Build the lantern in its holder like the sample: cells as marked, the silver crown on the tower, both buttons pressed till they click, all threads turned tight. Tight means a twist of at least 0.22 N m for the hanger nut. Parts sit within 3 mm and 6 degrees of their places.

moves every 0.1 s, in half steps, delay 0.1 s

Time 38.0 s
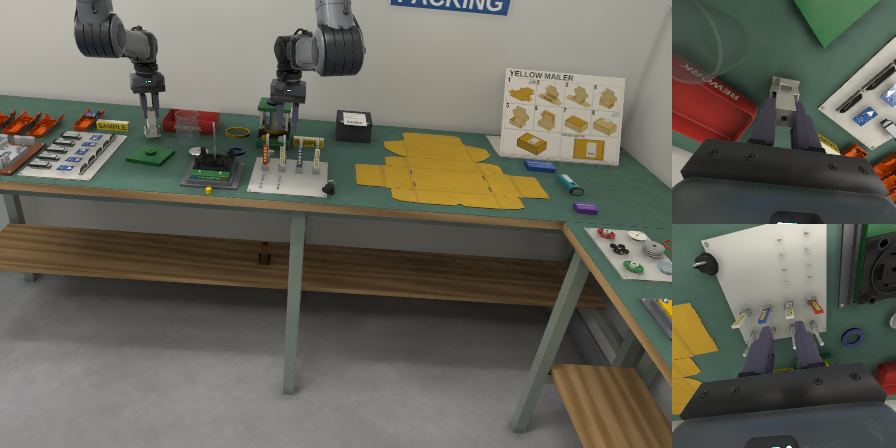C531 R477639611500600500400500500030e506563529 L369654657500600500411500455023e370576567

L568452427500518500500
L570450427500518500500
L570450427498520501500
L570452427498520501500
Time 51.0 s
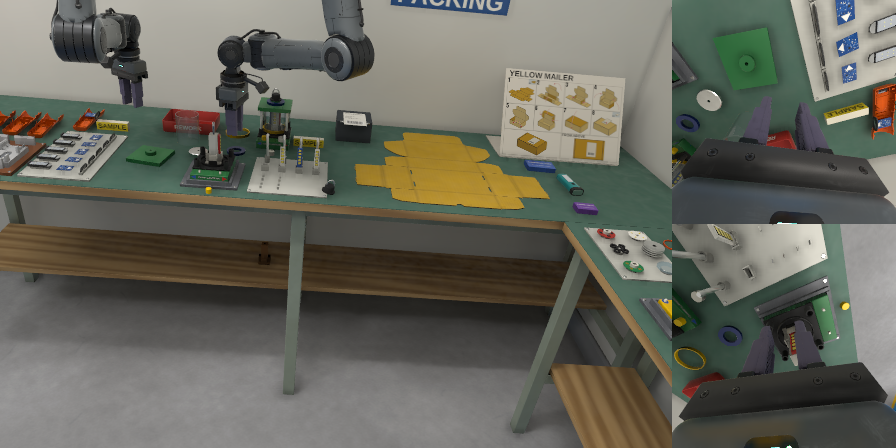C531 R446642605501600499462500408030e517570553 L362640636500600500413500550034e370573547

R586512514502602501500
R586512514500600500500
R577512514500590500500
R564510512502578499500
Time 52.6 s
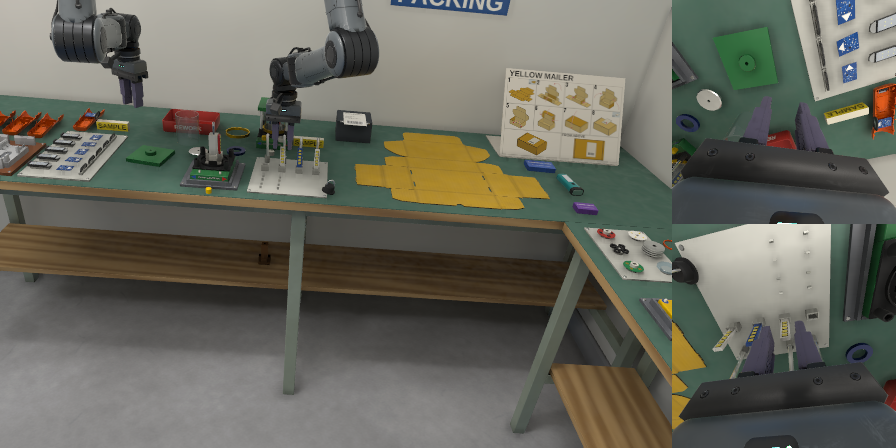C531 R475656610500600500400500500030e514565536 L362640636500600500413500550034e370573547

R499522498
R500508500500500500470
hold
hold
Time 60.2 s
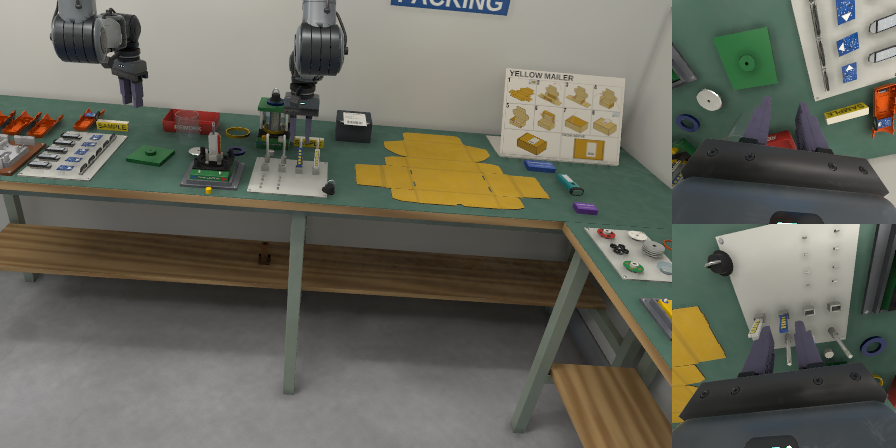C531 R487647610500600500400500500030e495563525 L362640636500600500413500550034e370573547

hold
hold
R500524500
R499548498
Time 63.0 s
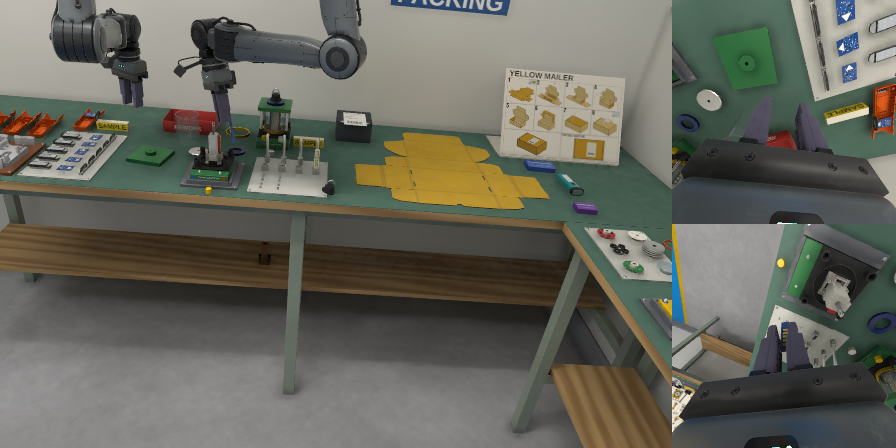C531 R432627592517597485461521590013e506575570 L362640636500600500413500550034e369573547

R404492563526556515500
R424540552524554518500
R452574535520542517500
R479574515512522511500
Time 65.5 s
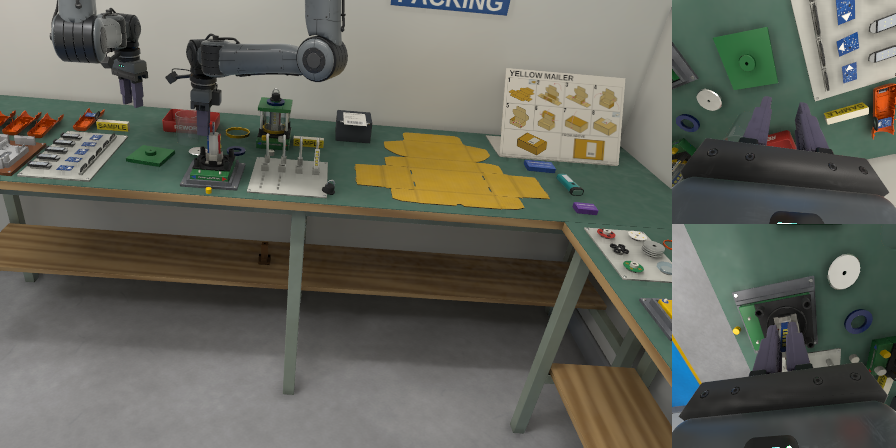C531 R420644604496600500500500600013e499575561 L362640636500600500413500550034e370573547

hold
hold
R500520500
R500536500498500501511
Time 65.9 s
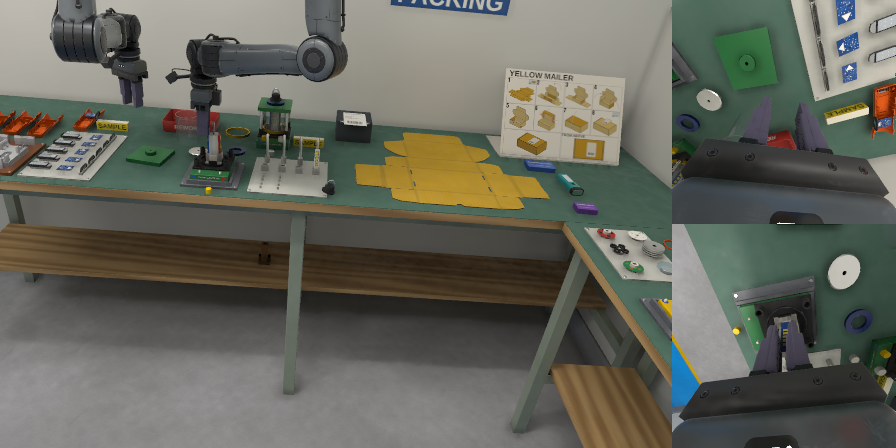C531 R420646604497600500500500600013e498575560 L362640636500600500413500550034e370573547

R499526498
hold
hold
R500494500
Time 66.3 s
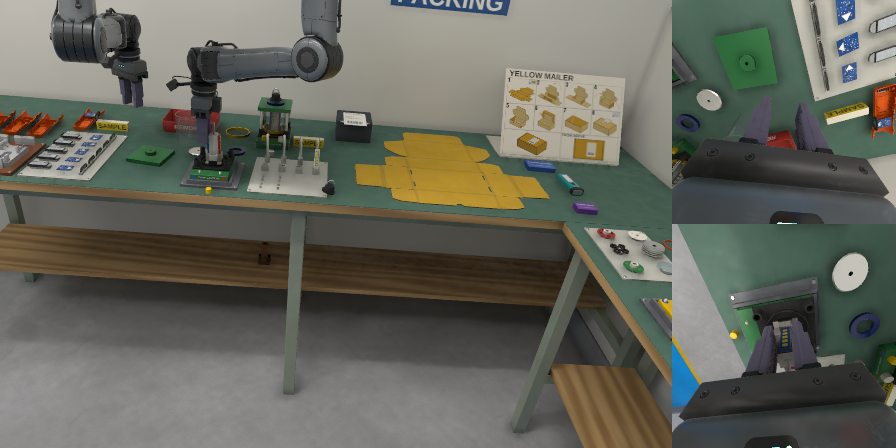C531 R420649604496600499500501600024e496575558 L362640636500600500413500550034e370573547

R490470501
R484444501502498499500 L504500501500500500539
R501420504502486499500 L527510500
R530414503500472500506 L556522498
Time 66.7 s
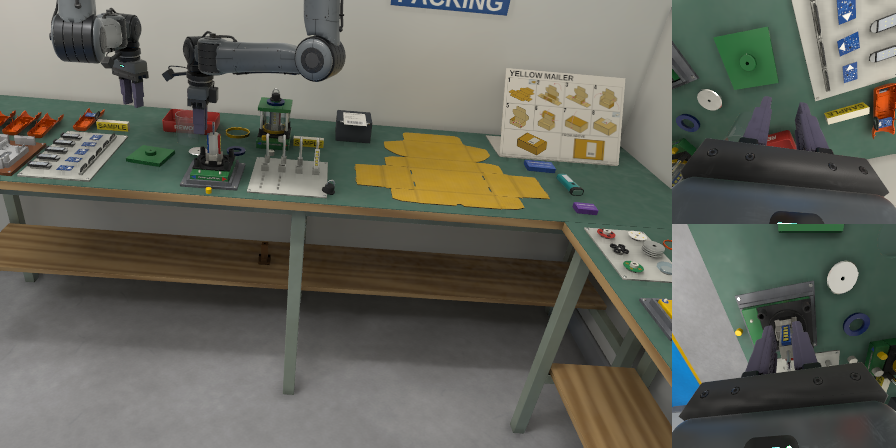C531 R419638604496600500495499600024e500576565 L364641636500600500413500550038e368573547

R568448504499458498500 L584536495
R598490506501446498500 L598546493
R611514508502442499500 L602550492
R611522508502440499500 L604550491
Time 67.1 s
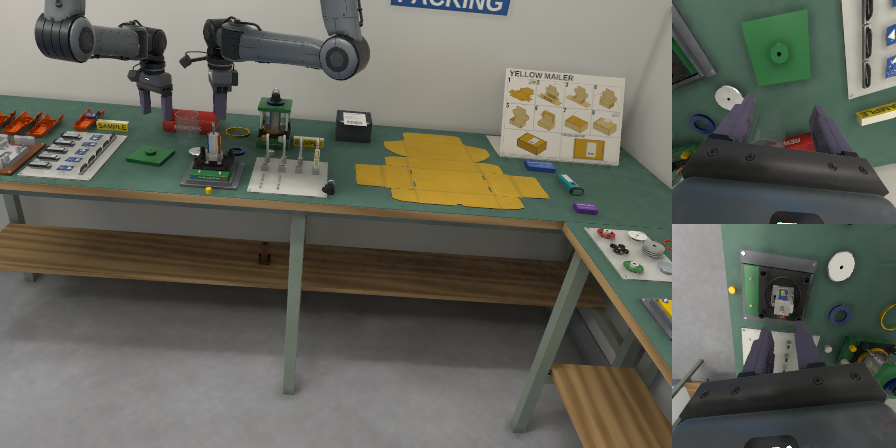C531 R438632605497600500459499591030e514572557 L385650635499600500413500550073e360574551

R609526508501442498500 L603548494
R608526511501442498500 L597546496
R610524510501442498500 L576538496
R612526510501442498500 L549528496
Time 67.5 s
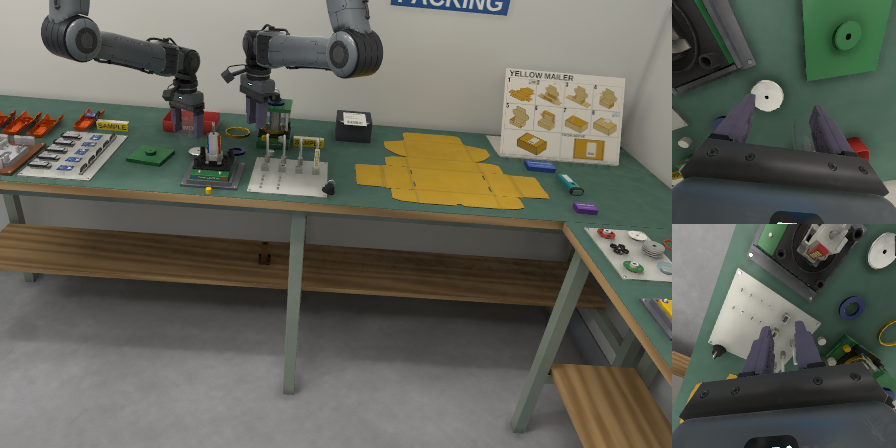C531 R462638607498600499423499564030e513565534 L406660634499600500413500550073e361575561

R610526510501442498500 L524514497
R610524510501442498500e442488459 L506504500
R610524510501442498500e445500483
R605524508501446498500e455508503
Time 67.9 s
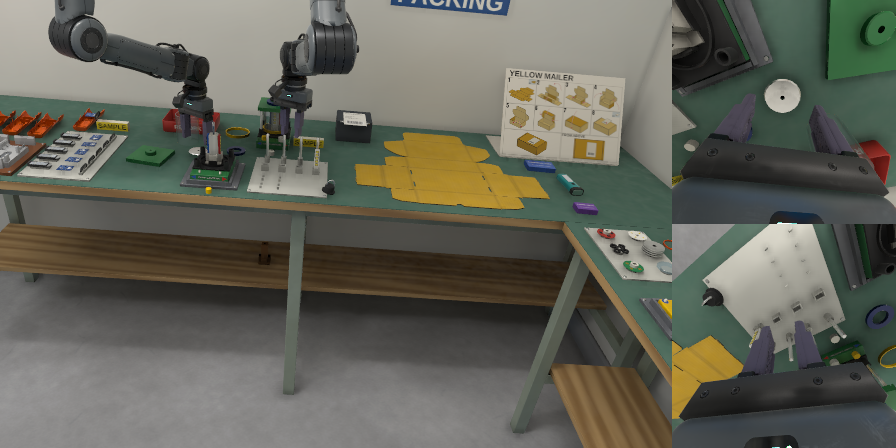C531 R487644609499600500403499524030e499562524 L409662633500600500413500550073e362576562

R581520507502458499500e474510512
R554516505500470500500e494510514
R526508503499484498500e505506509
R509502501
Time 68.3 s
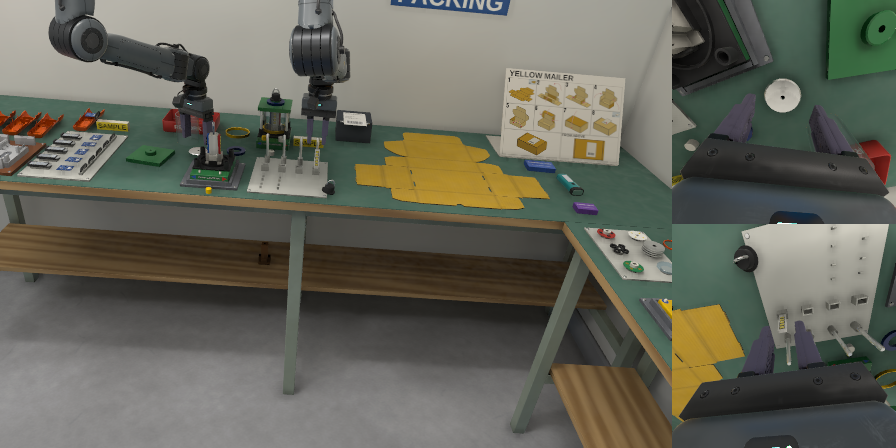C531 R500647610500600500400500499030e495564527 L409662633500600500413500550073e363576562

hold
R500500500
R500504500
R500524500
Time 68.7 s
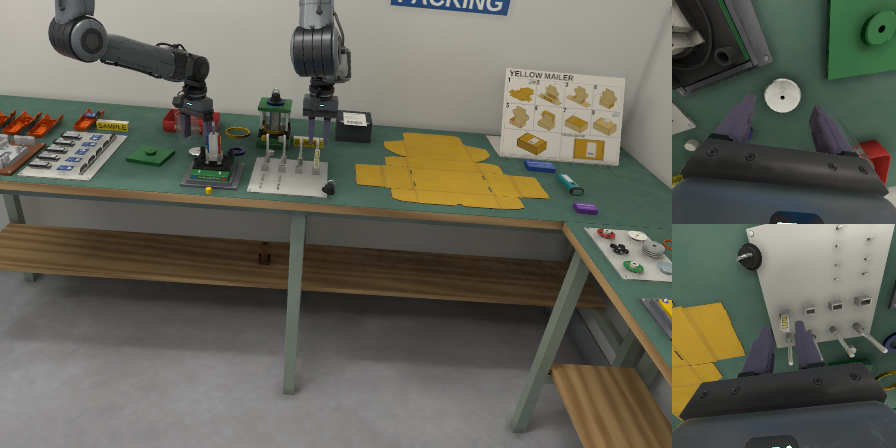C531 R500648610500600500400500500030e496564527 L409662633500600500413500550073e362576562

R499546498
R499550498
R499542498
R500524500
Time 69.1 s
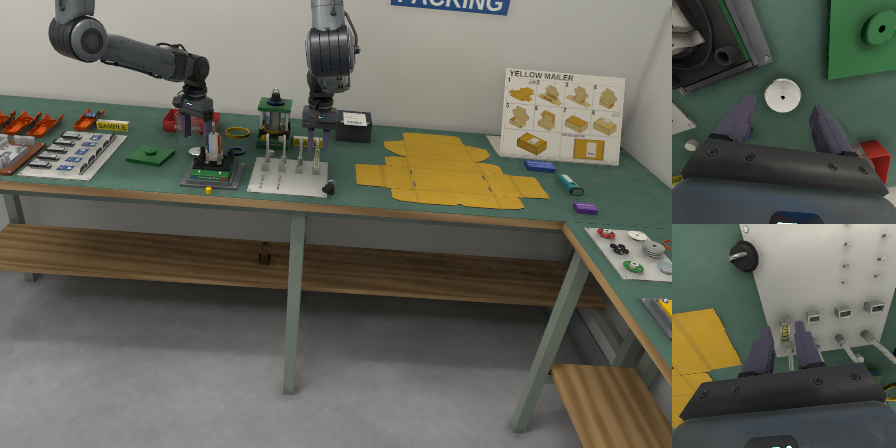C531 R500658609500600500400500500030e504564529 L409662633500600500413500550073e362576562

R500506500500500500470
hold
R500500500
hold
hold
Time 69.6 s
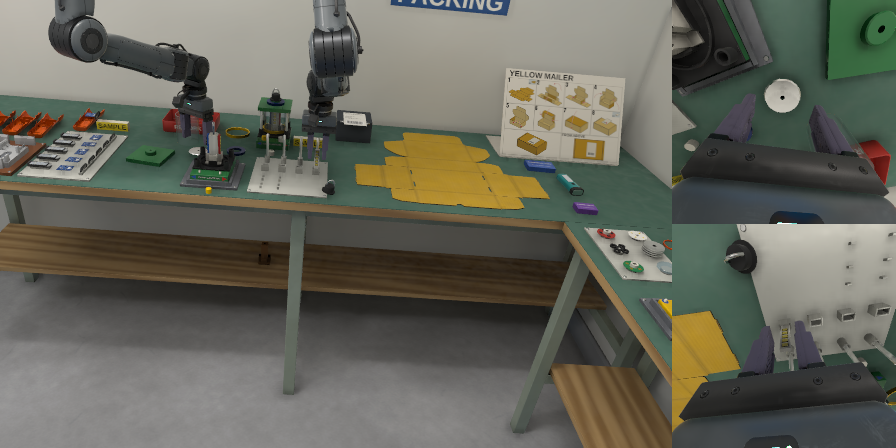C531 R500659609500600500400500500020e504565530 L409662633500600500413500550073e362576562

hold
hold
hold
R498494501
R493468498
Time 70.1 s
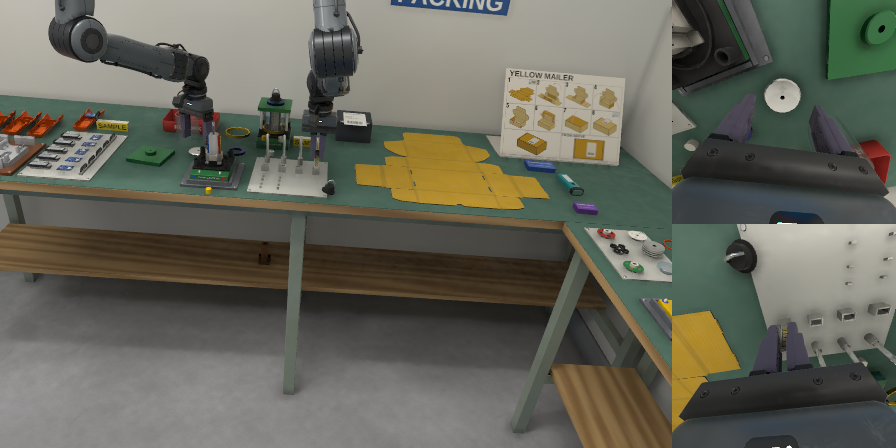C531 R500658610500600500400500500013e504564529 L409662633500600500413500550073e362576562

R482446495
R442454486
R399474477
R384482470
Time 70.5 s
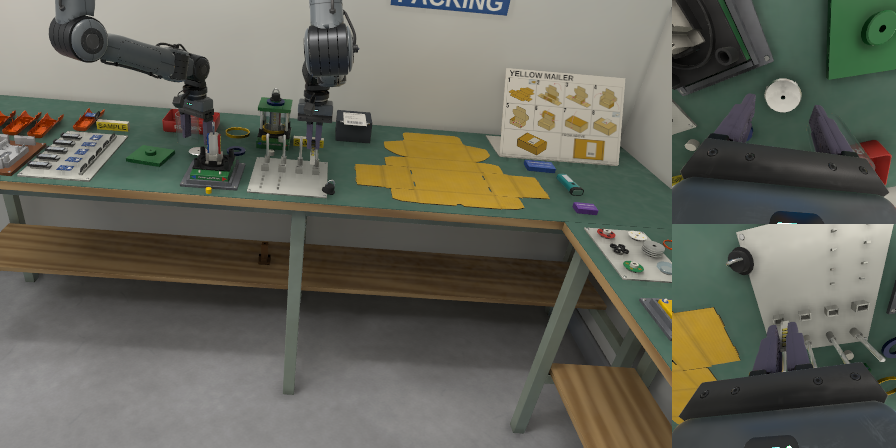C531 R490649608500600500400500500013e507562525 L409662633500600500413500550073e362576562

R384482469
R380482470501500502500
R379484468
R382484469
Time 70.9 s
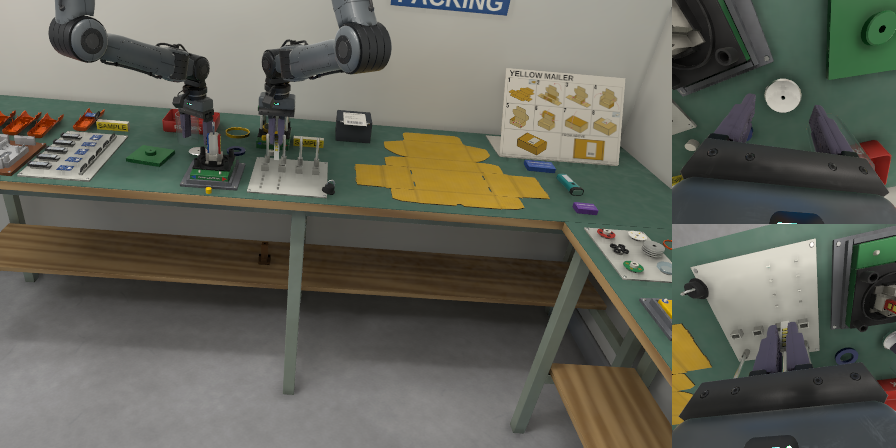C531 R464645601500600500400500500013e523563539 L409662633500600500413500550073e362576562

R384482469
R382482469
R386484470
R409490476
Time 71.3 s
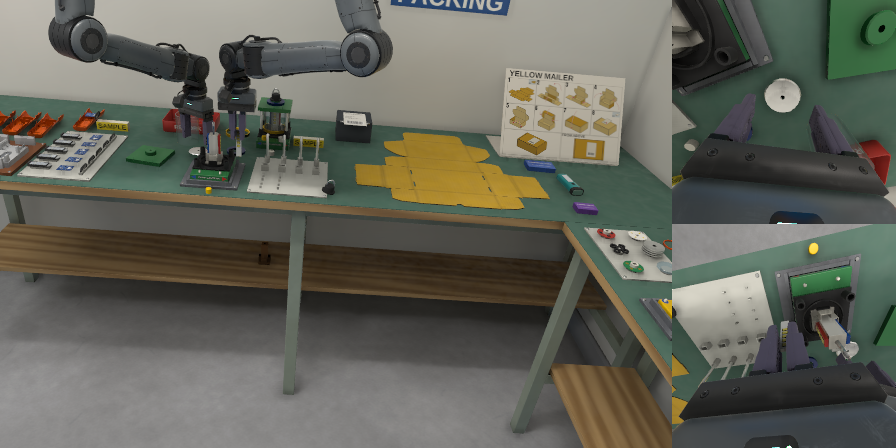C531 R439642594500600500400500500013e518571560 L409662633500600500413500550073e362576562

R439496485
R470498492
hold
R500500500
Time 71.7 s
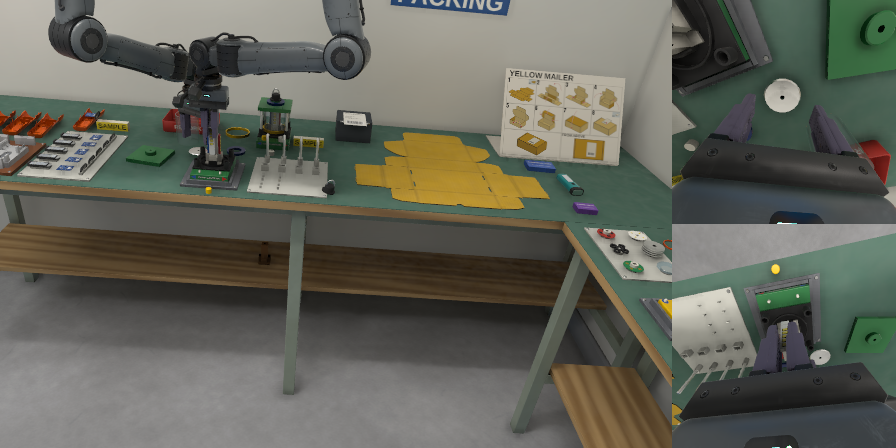C531 R427641591500600500400500500013e513573564 L409662633500600500413500550073e362576562

hold
hold
hold
R498500520
R497500537498500499500
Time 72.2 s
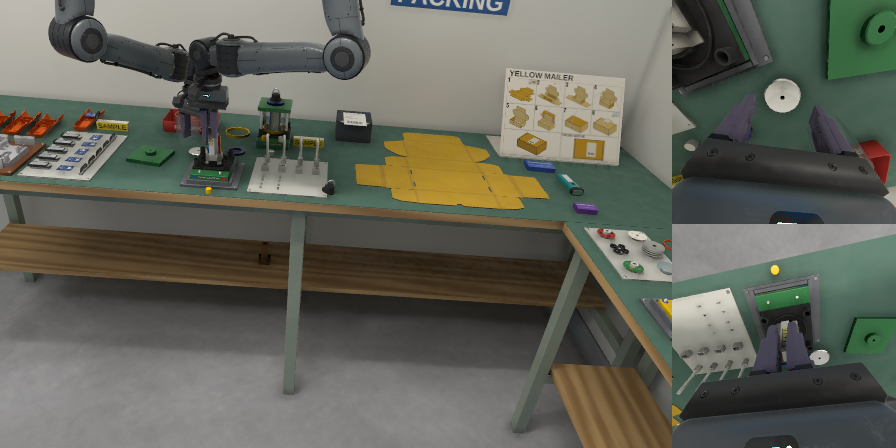C531 R427641591500600500400500500013e512573564 L409662633500600500413500550073e362576562

R499504530
R500508513
R501508504500500500500
R501510502
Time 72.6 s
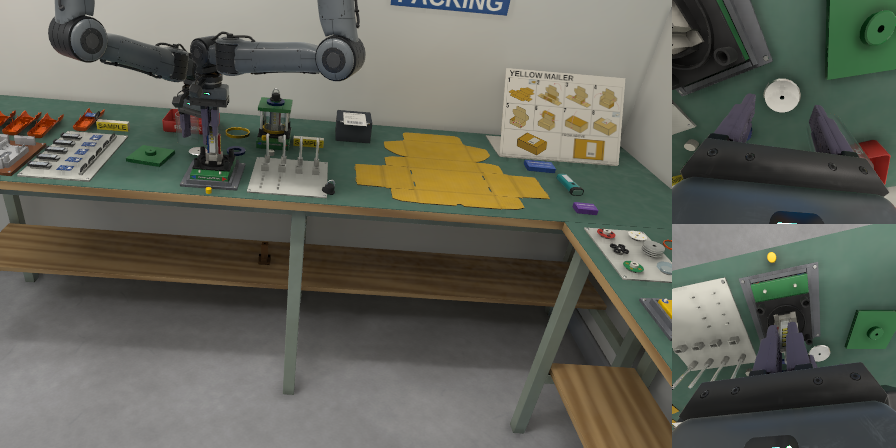C531 R427642597500600499400500500013e509574562 L409662633500600500413500550073e362576562

R500512500
R500512500
R500508500
hold
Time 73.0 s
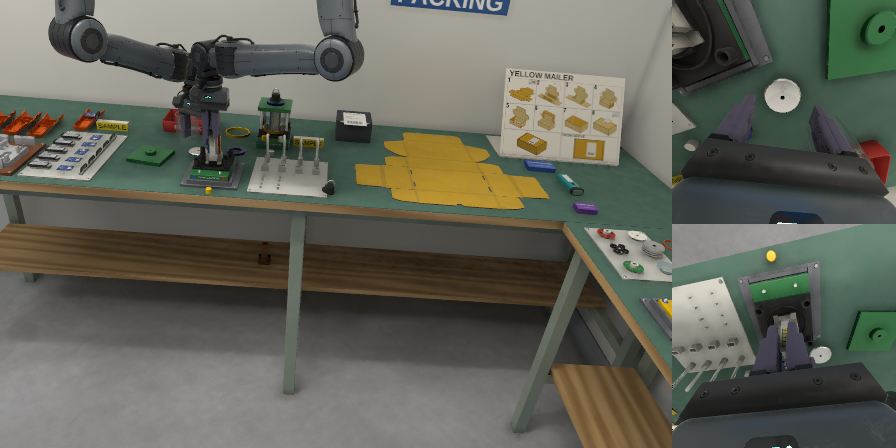C531 R427644597500600499400500500013e508574562 L409662633500600500413500550073e362576562

hold
hold
hold
hold
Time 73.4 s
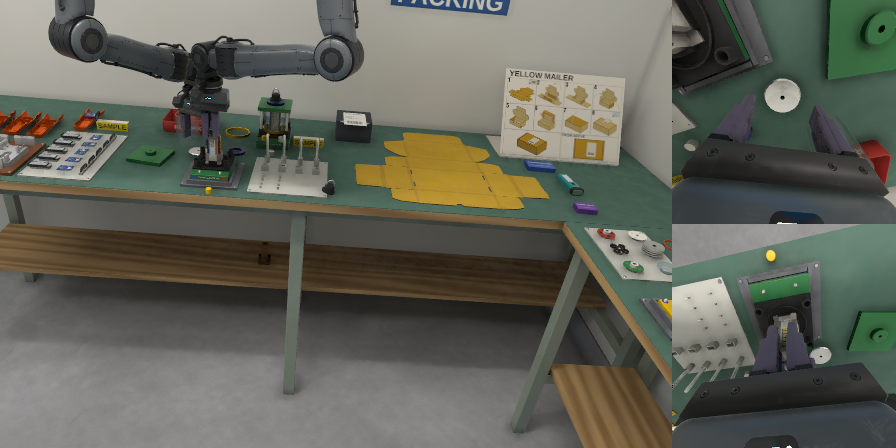C531 R427644597500600499400500500013e508574561 L409662633500600500413500550073e362576562

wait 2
R500520500 L502524499
R500536500 L504548499
R500524500 L504552499
R500506500 L502542501
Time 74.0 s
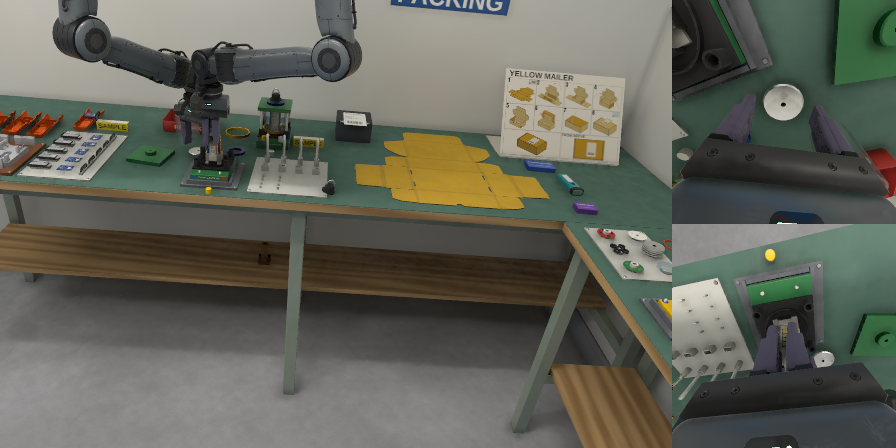C531 R427649597500600498400500500013e507574561 L409670633500600500413500550073e365576565

L500524500
R500502500500500500511 L498506501500500500460
L500500500500500500460
L500498500500500500460
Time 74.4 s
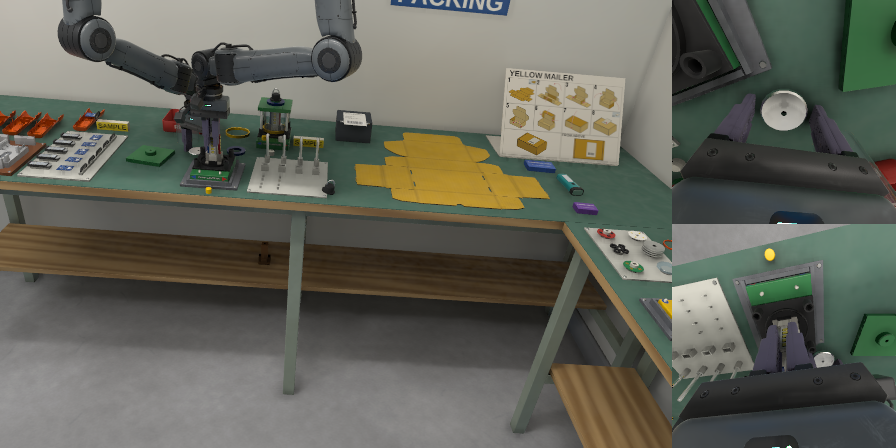C531 R427649597500600499400500500013e507574561 L409674633500600500413500550073e366576566

hold
L500500500500500500460
L500500500500500500490
R499494498 L500500500500500500490
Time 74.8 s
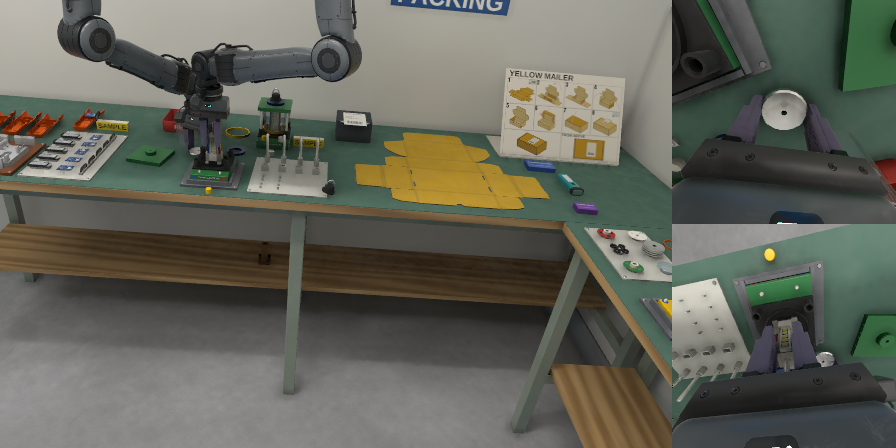C531 R427649597500600499400500500024e507574561 L409673633500600500413500550056e366576566

R500470487 L500500500500500500490
R502448480504500505500 L502496499
R510464493521500529500 L510470493500502500500
R519490507539500553536e624454494 L520444483500504500500
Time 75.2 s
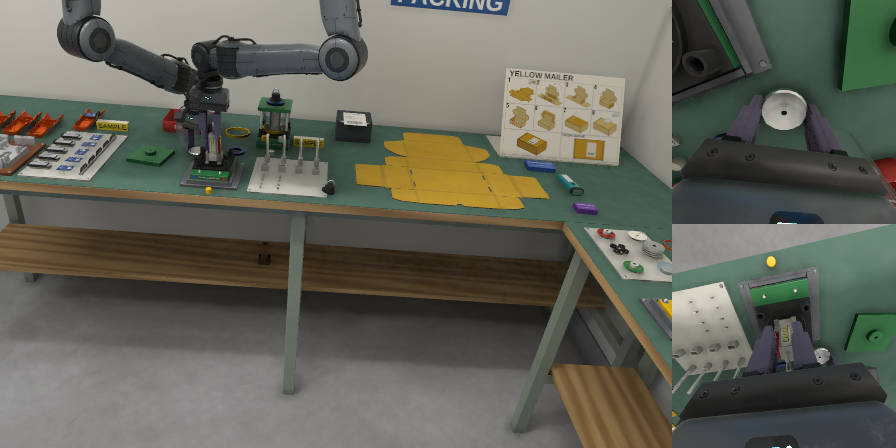C531 R427642595491599506400491499024e516572561 L410670633500600500414500550056e365576565

R525500507543502560500e625444493 L533434471500506500500
R523498508543500560500 L538432467500508500500
R521496508547496557500 L539430463498510501500
R526496509557484550500 L546422459498510501500
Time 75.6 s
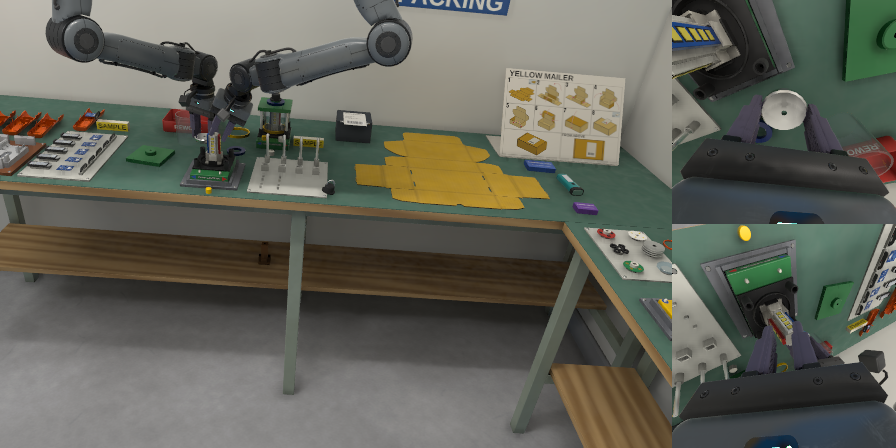C531 R433642596450579536414451488034e539560559 L418655626500600500417500555056e360576561

R530494508568472538500e535474510 L552414457500510500500
R537496505576462517500 L556410456500510500500
R545500503577458493500 L555412454500510500500
R548506500568462475500 L543442462498510501500
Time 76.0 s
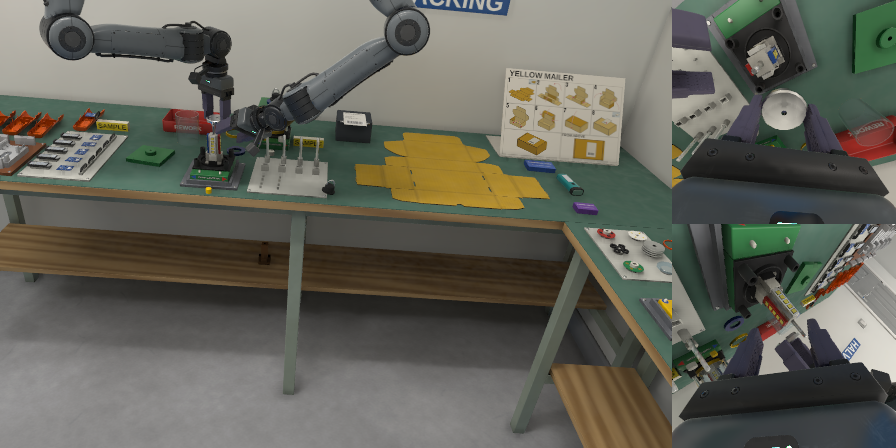C531 R441641597428545553431460440060e545556561 L430635615500600501421500562056e355575565

R546508499557468468500 L530482474498506501500
R534510500541476471500 L517500488
R521510500527484479500
R509506501514492490500
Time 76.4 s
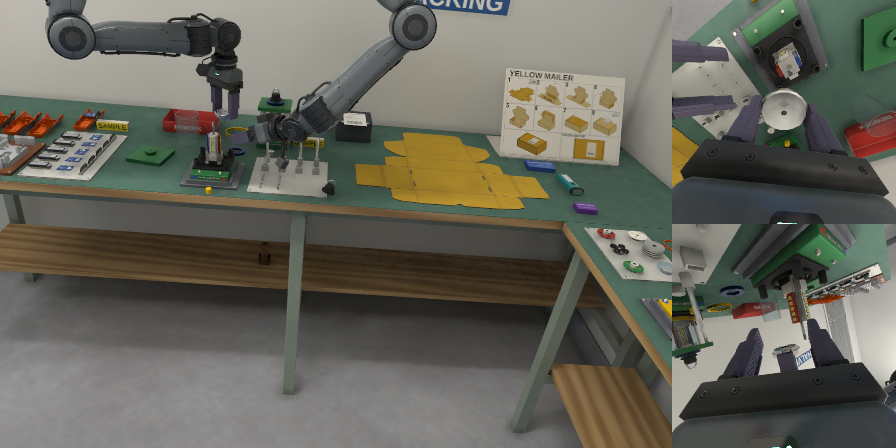C531 R449643597427543553440498420060e547554564 L434633612500600500423500564056e356575567

R502502499
R500500500500500500500
L500500500
L497500497
L483500480
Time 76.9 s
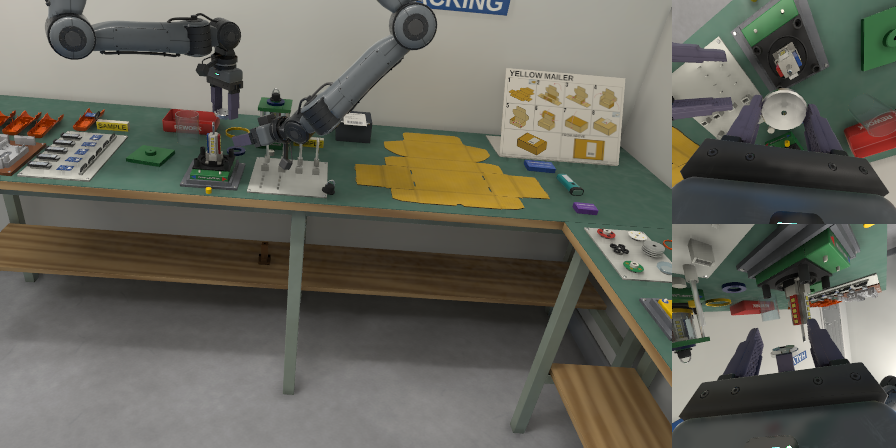C531 R449643597427543553441500419060e547554564 L434633612500600500423500564056e356575566

L469500459
L467502460
L477504472
L490508486
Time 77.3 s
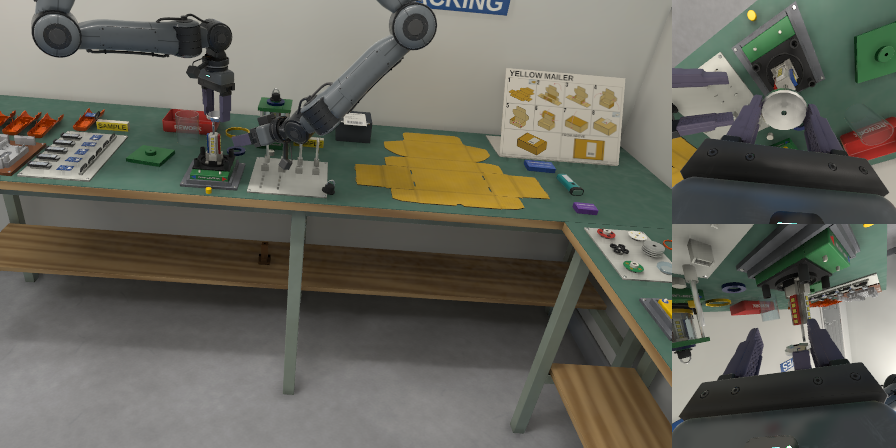C531 R449643597427543553441500419060e547554564 L428633605500600500423500564056e348574563

L496514495
L500516500
L500516500
hold
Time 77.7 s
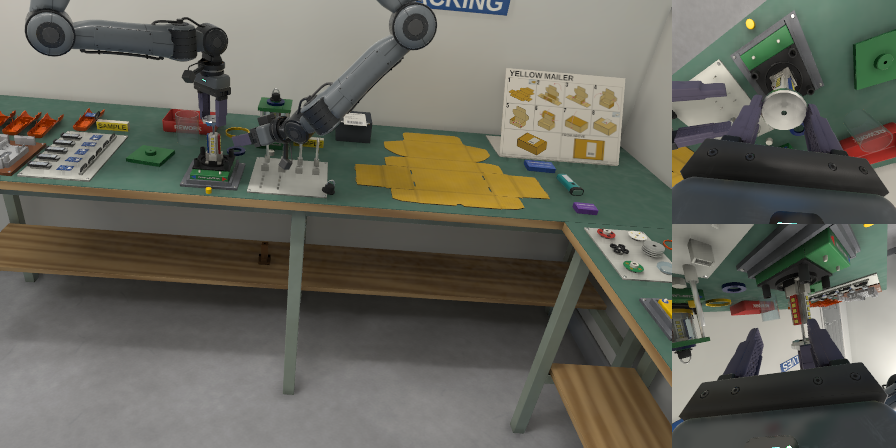C531 R449643597427543553441500419060e547554564 L427636604500600500423500564056e348573562

L500502500
hold
hold
L500512500
L500522500
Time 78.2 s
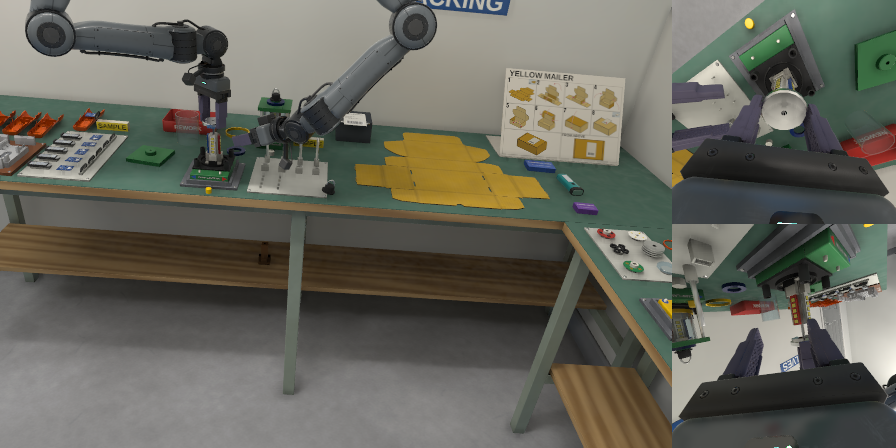C531 R449643597427543553441500419060e547554564 L427637604500600500423500564056e348573562

L500516500
hold
hold
hold
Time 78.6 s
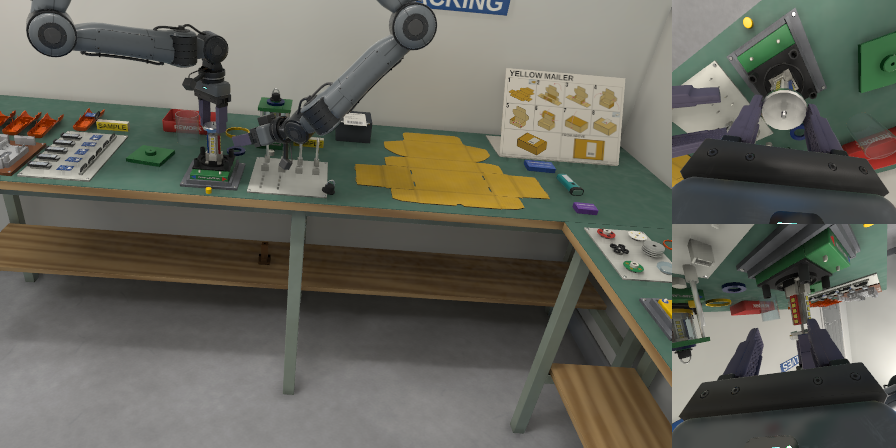C531 R449643597427543553441500419060e547554564 L427640604500600500423500564056e348574561

L500510500500496500500
L500520500500494500500
L500522500500496500500
L500518500500498500512
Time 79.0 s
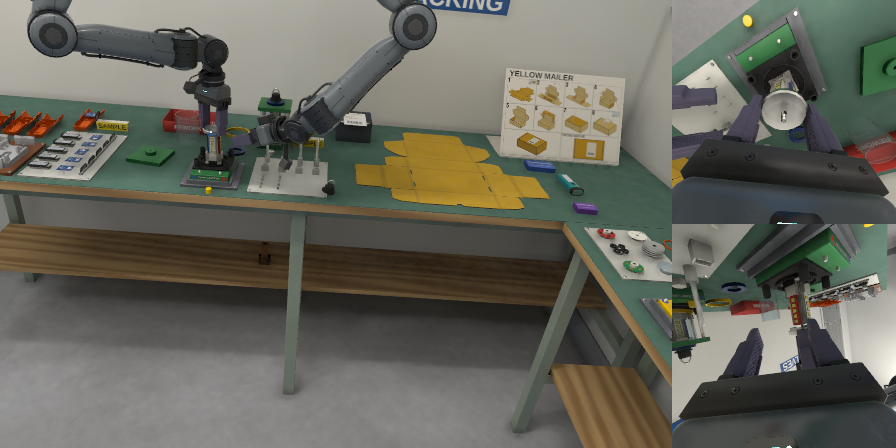C531 R449643597427543553441500419060e547554564 L427644604500600500421500562056e349574561

L500510500
hold
hold
hold
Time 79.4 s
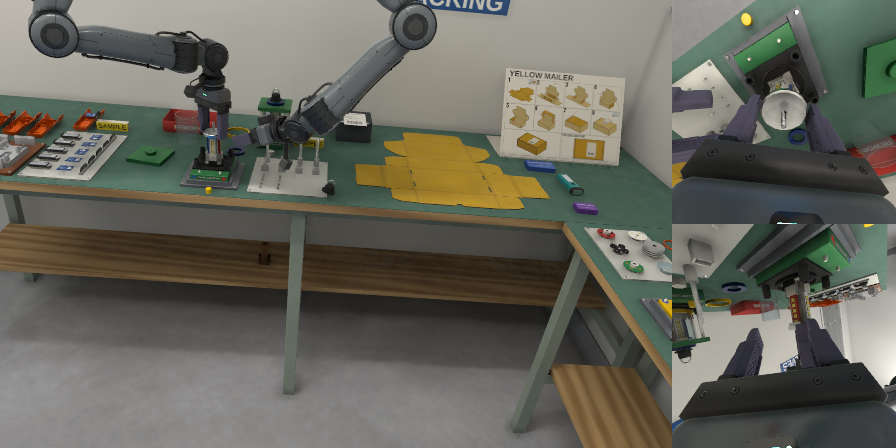C531 R449643597427543553441500419060e547554564 L427645604500600500421500561068e350574561

hold
R501498502499502498476 L499496498
R504488513493510490500 L500472492500494500500
R511480530483518478500 L500452481500486500462
R521494563474534464500 L502470445500470500500
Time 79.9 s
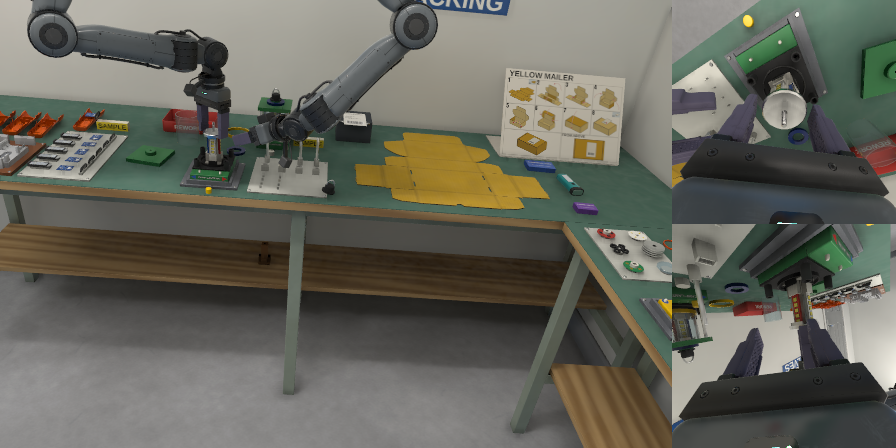C531 R450641599433549555437500422060e549552564 L427641602500600500419500559068e347573562

R529514589467550454500e476522482 L504504409500454500500
R533524601456558453500e450542480 L500530391500446500500
R536524606450560461500e435552505 L501544395500446500500
R533520594453552475500e441546524 L504554425500456500500
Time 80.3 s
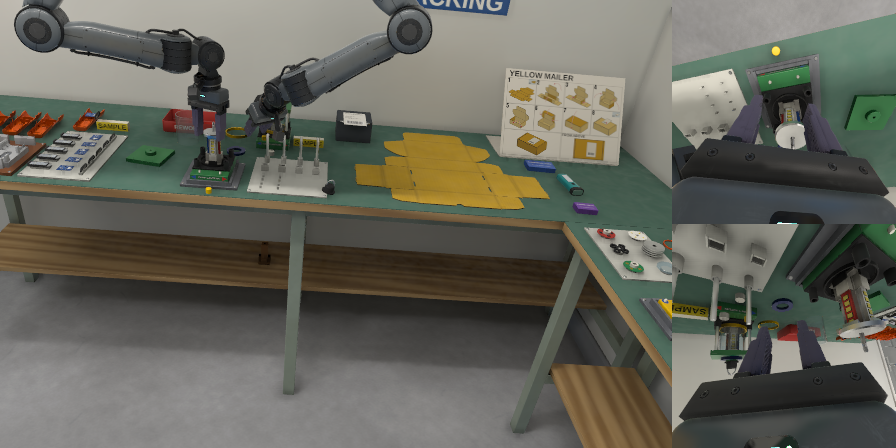C531 R456644619475581553413506450036e540560562 L428643582500600500404500527042e342572566

R523516577456544486500e444538515 L503560455500466500500
R520516565458538492500e420544491 L503562468499472498500
R518528553457536496500e384552475 L502556479499482498500
R516544539456534499500e363552490 L500544492500492500500
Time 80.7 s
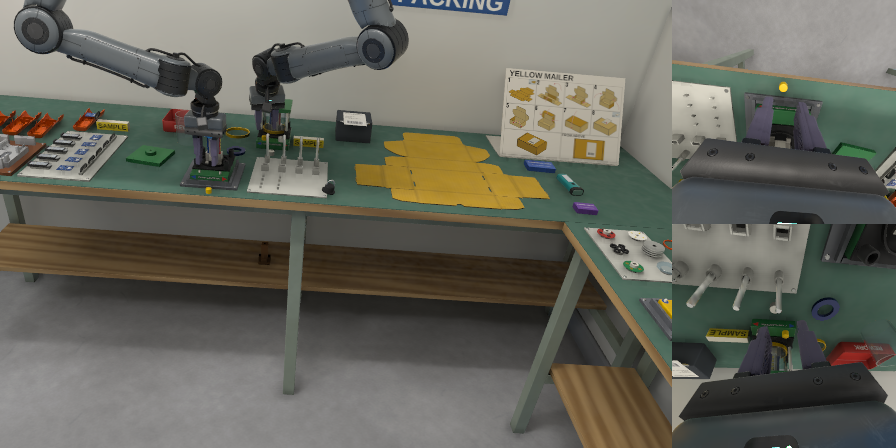C531 R461648636498596527402504480036e522570562 L428656572500600500400500502030e347572556

R513552529456532501500e367540524 L500536500
R507552523469522501500e416522540 L501522502
R501550510485510500500 L500508500
R504532501
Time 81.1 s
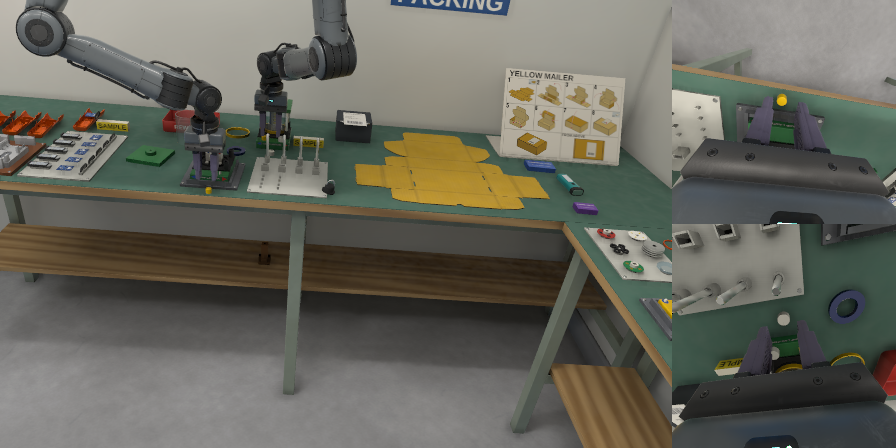C531 R463660642500600500400500500036e502576568 L428663572500600500400500500030e349573554

R502510501
hold
hold
L502524499
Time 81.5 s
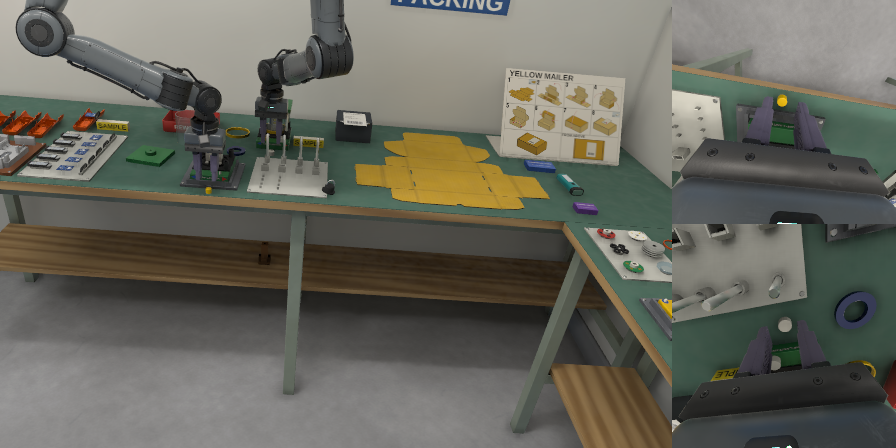C531 R464663642500600500400500500036e503576569 L428663572500600500400500500030e349573554

L502548499
L501550498
L501540498
L500524500
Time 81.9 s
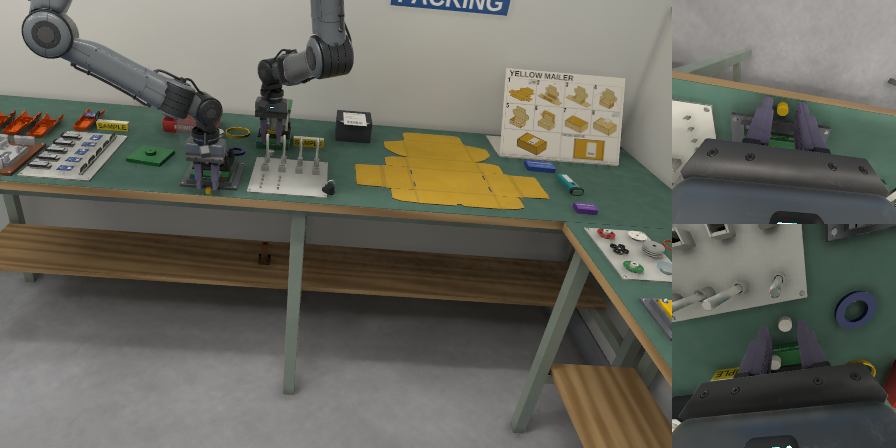C531 R464663642500600500400500500036e503576569 L429672572500600500400500500030e354573552

hold
hold
L500500500500500500470
L500500500
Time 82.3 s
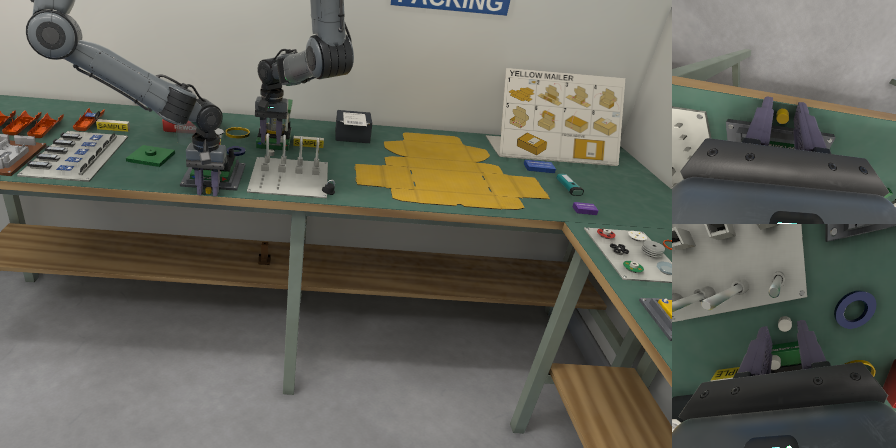C531 R464663642500600500400500500036e503576569 L429674572500600500400500500030e355573552

hold
hold
hold
hold
L500496500
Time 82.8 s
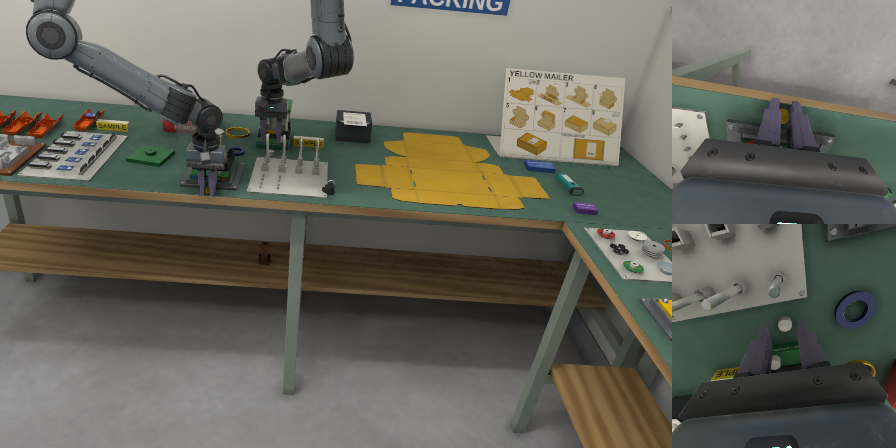C531 R464663642500600500400500500036e503576569 L429674572500600500400500500015e355573552

L499472502
L493446511
L476440537
L459448558
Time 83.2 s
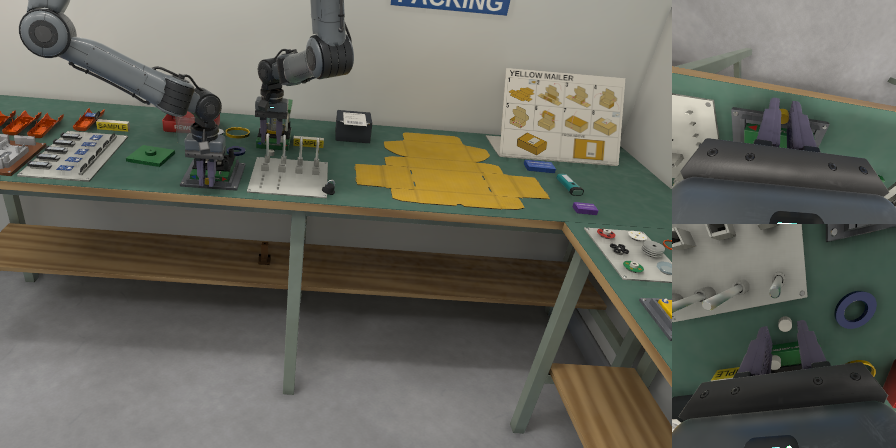C531 R464663642500600500400500500036e503576569 L426664575500600500400500500015e348572553

R498500501 L461464558
L474480539
L489492518
hold
